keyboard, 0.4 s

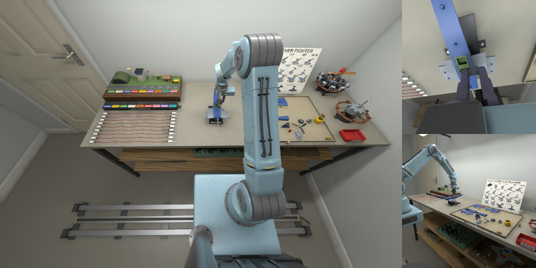R 114 588 608, 0 100 0, 100 0 0, 16. Base. Camera 722, 0 85 53, 100 0 0

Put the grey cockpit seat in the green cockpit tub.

> a19 f9 w10 x16
